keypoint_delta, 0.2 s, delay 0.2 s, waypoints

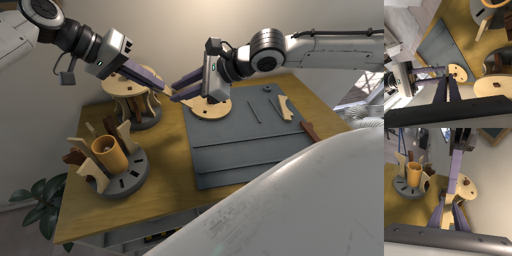R -46 322 404, -73 61 29, 7 -36 93, 30. L -93 298 401, 67 71 21, -74 61 29, 7. Base. Head -32 50. Camera 533, 0 77 64, 100 0 0

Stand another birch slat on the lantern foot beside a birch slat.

R581508535543538490516530484 L499489479478516493469531490 E501500
